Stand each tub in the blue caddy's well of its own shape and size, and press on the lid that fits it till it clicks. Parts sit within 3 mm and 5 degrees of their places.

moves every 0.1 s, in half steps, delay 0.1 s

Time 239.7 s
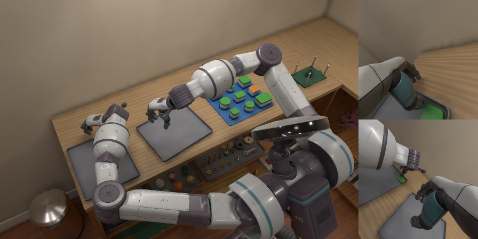C550 R469764474500600500424500565053t521521653i534595655m509595654e588712519 L386803491483598504596518477058t521481653i534402655m509403654e431745367

L511500488
L513500487
L511500488
L507500493
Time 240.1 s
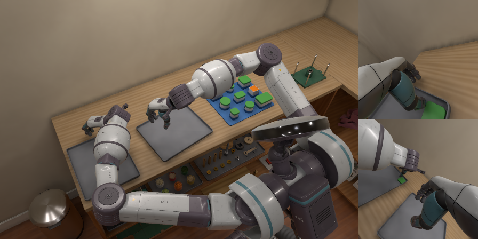C550 R469764474500600500424500565053t521521653i534595655m509595654e588712519 L388804489483598504596518477058t521481653i534402655m509403654e431745364

hold
hold
hold
hold
L506500494e500494493
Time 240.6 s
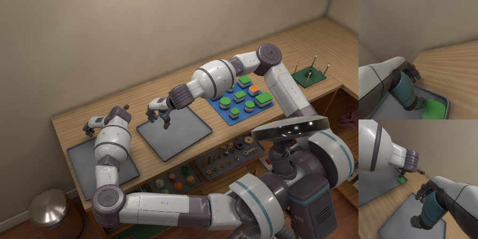C550 R469764474500600500424500565053t521521653i534595655m509595654e588712519 L389804488483598504596518477058t521481653i534402655m509403654e431745363

L510500489e501492490
L508498490
L506500494
L503502498499502498500
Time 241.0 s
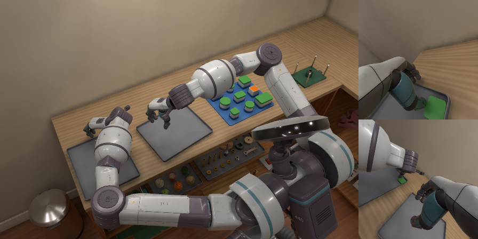C550 R469764474500600500424500564053t521521653i534595655m509595654e588711519 L390803486482598504596518477058t521481653i534402655m509403654e431744362

L500500500499504498500
L500498500501508497500
L500496500501514497500
L502494499500516496500
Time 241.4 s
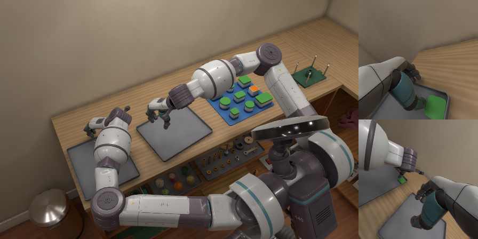C550 R469764474500600500424500565053t521521653i534595655m509595654e588712519 L391803486484599505594516471058t521481653i534402655m509403654e431745360

L503494498500516496500
L504494500500518496500
L506496498498518497500
L506496498498516497500
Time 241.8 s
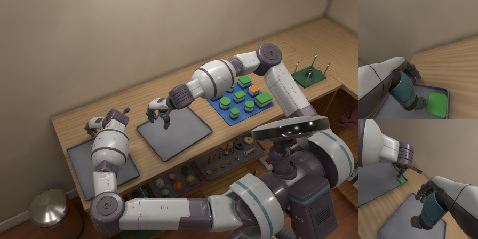C550 R469764474500600500424500565053t521521653i534595655m509595654e588712519 L392802486488599505590513459058t521481653i534402655m509403654e431745356

L508496497500516496500
L511496498500518496500
L512498497500518496500
L513498499498518497500
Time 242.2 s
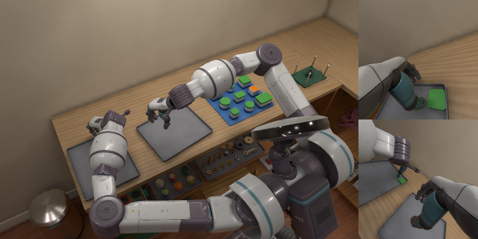C550 R469764474500600500424500565053t521521653i534595655m509595654e588712519 L394801486491599505584510447058t521481653i534402655m509403654e431746352

L513498499497516495500e500494488
L515496498497516495500e501494490
L515496498498516497500e500498488
L518500495498518497500e500502488
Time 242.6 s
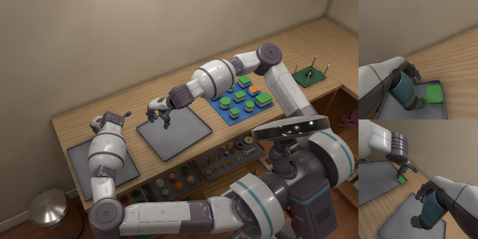C550 R469764474500600500424500564053t521521653i534595655m509595654e588711519 L398801485494600504577507437058t521481653i534402655m509403654e431745350

L519500497498518497500e501500487
L519500497498516497500
L522500498497516495500
L524500497497518495500
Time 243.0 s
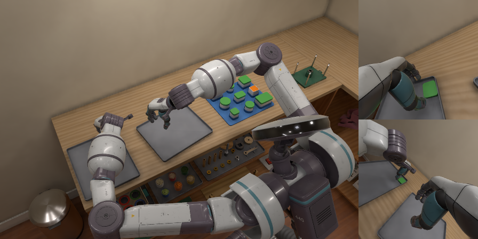C550 R469764474500600500424500564053t521521653i534595655m509595654e588711519 L401801485497600503570504429058t521481653i534402655m509403654e432745348

L526500496498518497500
L526502496498516497500
L524502497498514497500
L518500498498510497500
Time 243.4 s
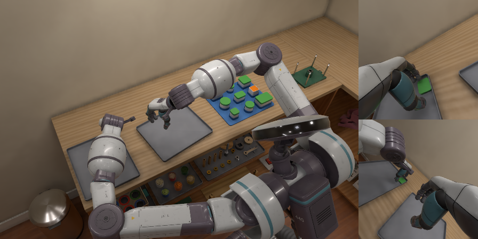C550 R469764474500600500424500564053t521521653i534595655m509595654e588711519 L407801484499600501560501420058t521481653i534402655m509403654e432746346

L512500500498508497500
L506500498
hold
L500500500
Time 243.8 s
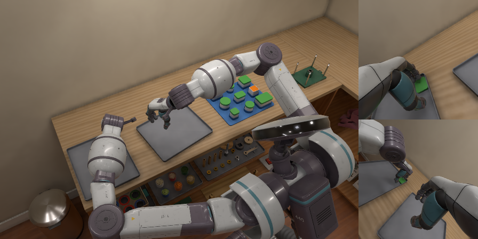C550 R469764474500600500424500565053t521521653i534595655m509595654e588711519 L409801483501600500556499417058t521481653i534402655m509403654e432746346

hold
hold
L494502506497502499500
L491502513496504498500
L489502516492504495500
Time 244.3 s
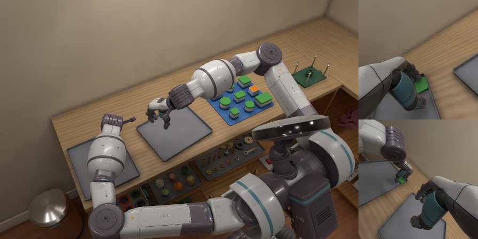C550 R469764474500600500424500565053t521521653i534595655m509595654e588711519 L408801485501600498555498417058t521481653i534402655m509403654e432746348

L490502514491506494500
L492506510492506495500
Re502500499 L496508505e500492514
L498510501
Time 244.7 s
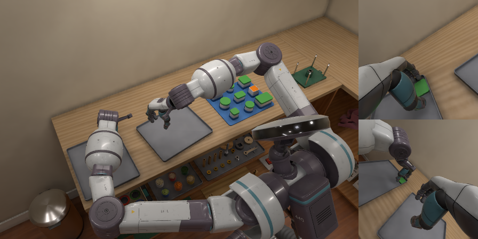C550 R468765474500600500424500564053t521521653i534595655m509595654e588711519 L407803487505600493552492415058t521481653i534402655m509403654e431744353

L501510497500500500500
L501508497
L502506496
L505502492
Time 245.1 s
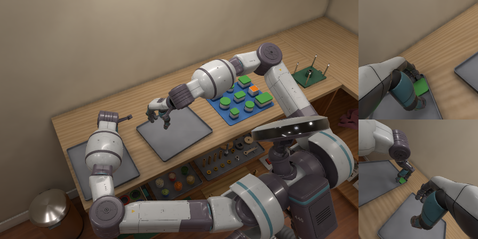C550 R469764474500600500424500565053t521521653i534595655m509595654e588711519 L407804486505600493552492415059t521481653i534402655m509403654e431745353

L506500487
L505500482
L505502482
L506502484
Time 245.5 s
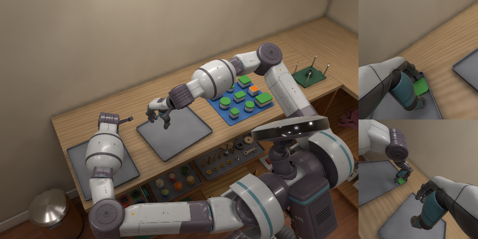C550 R469764474500600500424500564053t521521653i534595655m509595654e588711519 L408804483504600493552492415059t521481653i534402655m509402654e431745349

L508500486
L506500484
L505502485
L504500491
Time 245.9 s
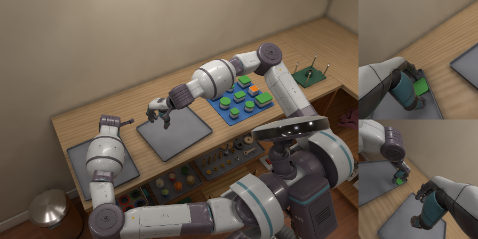C550 R469764474500600500424500565053t521521653i534595655m509595654e588711519 L410804480504600493552492415059t521481653i534402655m509402654e432746346

L503500493
L503494498501500502500
L501488502504500502500
L500486504507500503500
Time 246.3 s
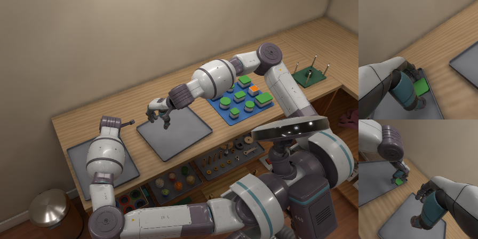C550 R469764474500600500424500565053t521521653i534595655m509595654e588711519 L410803479503600494552493415059t521481653i534402655m509403654e432746344

L500488507508500505500
L498494508508500505500
L498498508505500504500
hold
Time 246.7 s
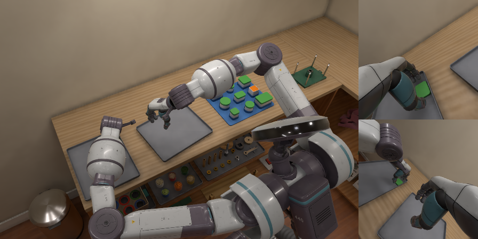C550 R469764474500600500424500565053t521521653i534595655m509595654e588711519 L410801481500600499552499415058t521481653i534402655m509403654e432747343

hold
hold
L499508503502502499500
L499516506
L498524504500502500500e498498504
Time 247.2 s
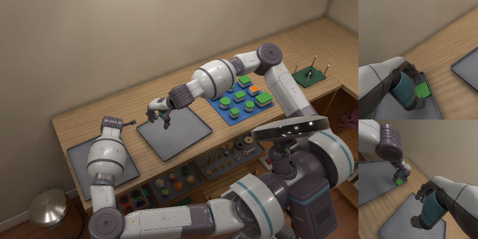C550 R469764474500600500424500565053t521521653i534595655m509595654e588711519 L410802482500600500552500414058t521481653i534402655m509403654e432747344

L499524503
L500520500
L502516499
L500508500
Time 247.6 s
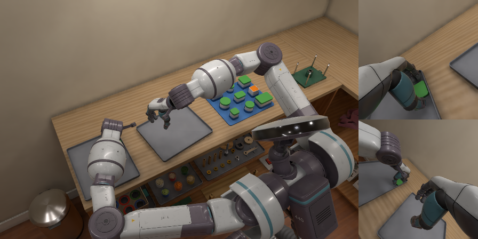C550 R469764474500600500424500564053t521521653i534595655m509595654e588711519 L410807482500600500551500414058t521481653i534402654m509403654e432747344

hold
hold
R501490502 Lt500499500i500502500m500501500
R505478504 Lt500495500i500505500m500505500
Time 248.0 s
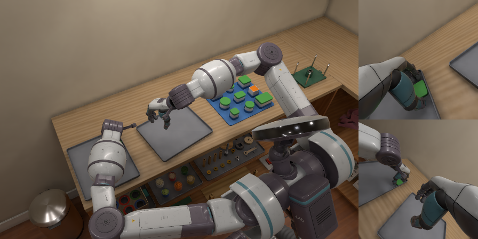C550 R469764474500600500424500564053t521521653i534595655m509595654e588711519 L410807482500600500551500414058t521482653i534403654m509403654e432747344

R519464512 Lt500492500i500508500m500508500
R537458521 Lt500488500i500511500m500511500
R555462531 Lt500488500i500512500m500511500
R568474540 Lt500499500i500503500m500500499
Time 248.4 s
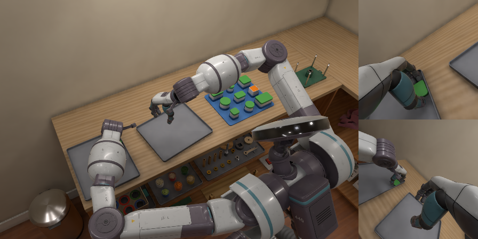C550 R476756478500600500424500565053t521521653i534595655m509595654e597708521 L410807482500600500551500414046t521478654i534411655m509412655e432747344

R575484543e579500528 L498506501t501496499i500499499m500500499
R577492543e583502526 L500502500t501495499
R580496544e587506525 L499486498t501493499i500501500m500503500
R583498544e592512525 L501462502t501493499i499503500
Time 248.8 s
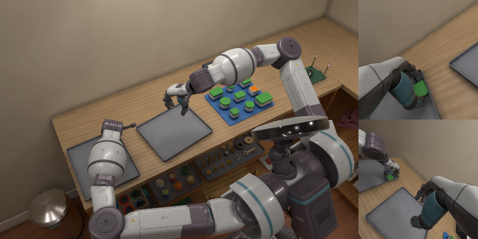C550 R493753488500600500424500564053t521521653i534595655m509595654e615709528 L410806482500600500551500414047t521478653i534410654m509411654e432747344

R586500545e594514521 L509426506
R587500547e594518518 L523402509
R587498547e594520514 L549402521
R586500545e596520510 L575420533
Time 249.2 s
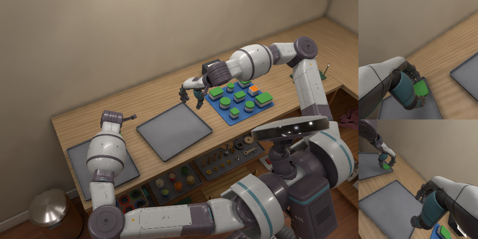C550 R509753497499600500424499564053t521521653i534595655m509595654e631712531 L413790483500600500551500414046t521477653i533410655m509411655e432744345

R584502546e596522505 L594446544
R585500548e597522500 L605468549
R587500547e598528497 L612488552
R587500547e597530493 L613496551499502498500
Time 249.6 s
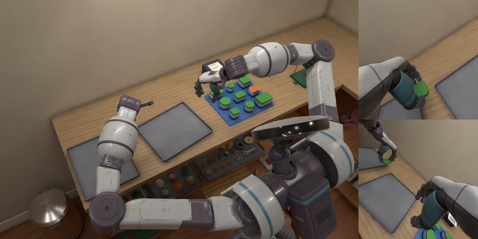C550 R530753508500600500424499564053t521521653i534595655m509595654e658718532 L437780494500600500551500414046t521477653i533410655m509411655e432736357

R584502546e596528487 L615500550e502472567
R584500546e594528483 L615500550e508470573
R586498545e593530479 L613498551e511474581
R587500547e591532475 L613500551e513480584
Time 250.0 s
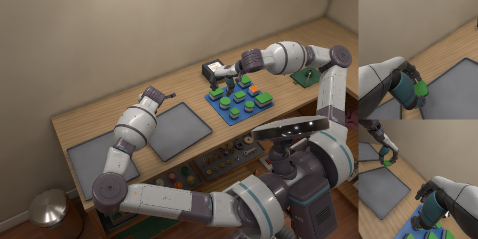C550 R548753518500600500424500564053t521521653i534595655m509595654e678725529 L461780505500600500551500414046t521477653i533410655m509411655e434730373

R585500548e589532472 L613500551e519478590
R584500546e584532468 L613500551500502500500e523476592
R586500545e580532466 L615500550e530476595
R586500545e578532462 L615500550e534474594
